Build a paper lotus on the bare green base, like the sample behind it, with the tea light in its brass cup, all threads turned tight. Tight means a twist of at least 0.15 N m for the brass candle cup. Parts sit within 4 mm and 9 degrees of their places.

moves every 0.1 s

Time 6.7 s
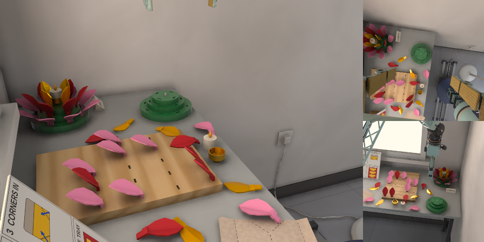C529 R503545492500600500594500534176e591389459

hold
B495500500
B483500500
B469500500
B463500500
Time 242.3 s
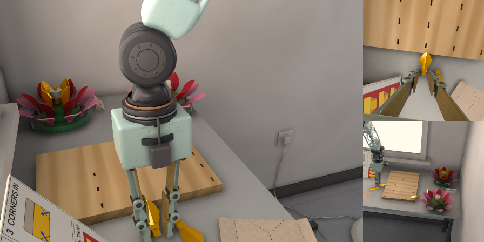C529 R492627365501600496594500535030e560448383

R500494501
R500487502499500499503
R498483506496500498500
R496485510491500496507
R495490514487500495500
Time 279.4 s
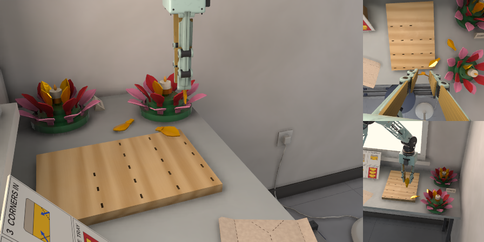C529 R503578447500600499484501599039e593420427

R483498550501516500500
R483502550501516500500
R483502551502516500500
R484501551502516501500
R484501550502516501500
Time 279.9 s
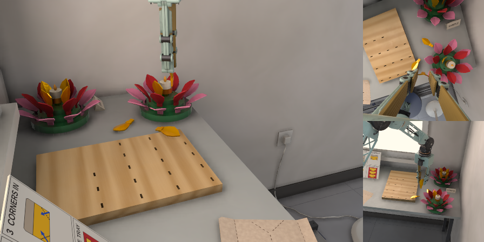C529 R493578474501600499515501599039e585428441

R483501550502516501500
R483501550502516500500
R483501551502516501500
R483505549502515501500
R486517543502513501500
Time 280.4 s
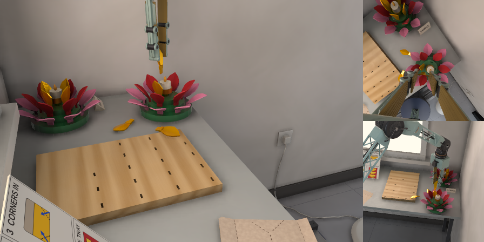C529 R484578501501600499543501590039e577439456

R489531534502511501500
R492540522502507501500
R496540511502504501500
R499532504
R500519501
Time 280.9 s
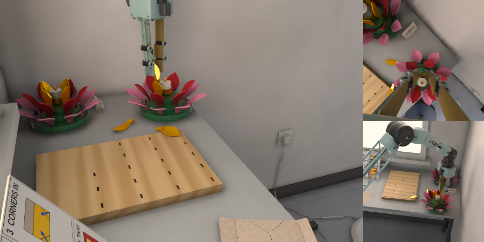C529 R480596512501600499554500584039e569450465

R499509499
hold
hold
hold
hold
hold
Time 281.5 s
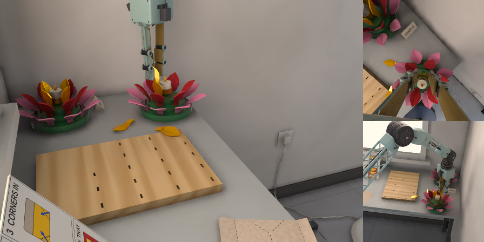C529 R480598512500600501554500584039e568451465

hold
R500503501
R500505501
R500506500
R501505500
R500507500
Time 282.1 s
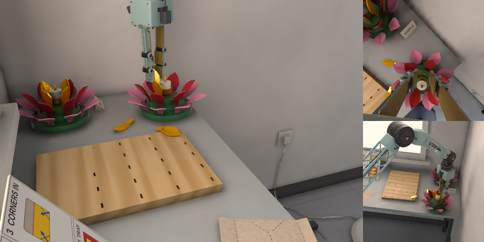C529 R480601512500600500554500584039e568452465

R500508500
R500507500
R500505500
R499503500
R500502500
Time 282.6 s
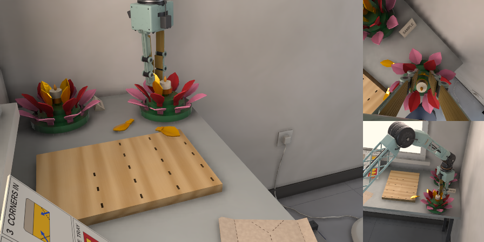C529 R480604512500600500554500584039e567453466

hold
hold
hold
R500500500500500500507
hold
hold
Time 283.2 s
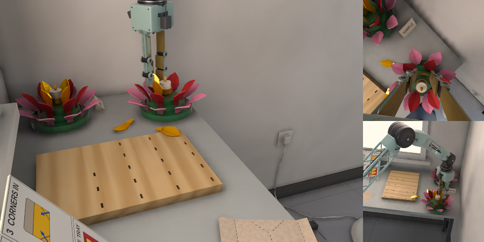C529 R480604512500600501554500584046e567453466

hold
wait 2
R500494500
R500485500
R499473499500499500500
R498467497501496500497
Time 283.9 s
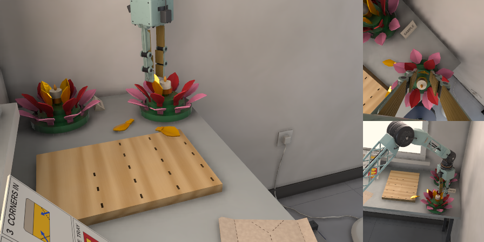C529 R480598512500600501553500585046e569450465

R496477492502490498500
R492492488502485497496
R490501487502483496500
R491500487503483497500
R492500487503483497500
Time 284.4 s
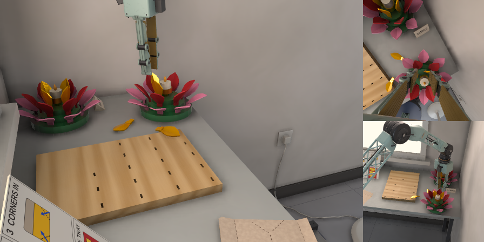C529 R476591506503600505529494595042e567449459

R492501487503483497496
R491501486502483497500
R491500487502483496500
R491500487502483496500
R491501487502483496497
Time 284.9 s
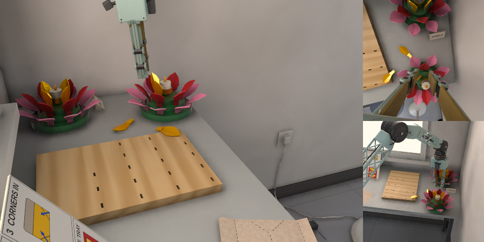C529 R472592499507599512496489599038e562451452

R492500486502483496500
R491500486502484495500
R491500487502484495500
R491500487501484495496
R492500487501483495500
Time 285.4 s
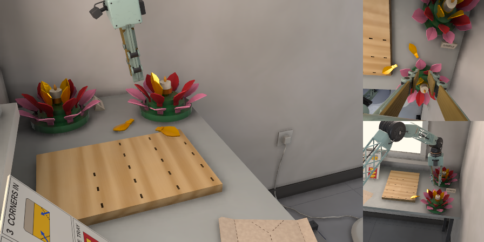C529 R467591491512598518464488592031e557454445

R491501487501483495500
R491500486501484494500
R491501487501484494497
R491507487501484494500
R492515488501484494500
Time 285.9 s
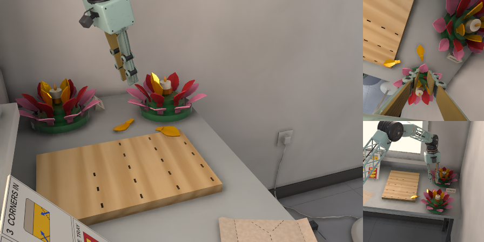C529 R462592484516596524435492576028e551459439

R492529488500484494500
R493540489500485494500
R496545494500488495500
R499541498500492497500
R501529502500496500500
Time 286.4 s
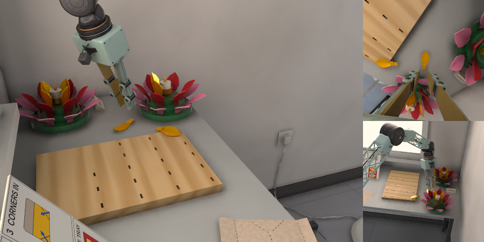C529 R460613480520594528418500557028e542471436

R502519503
R502507502
hold
hold
hold
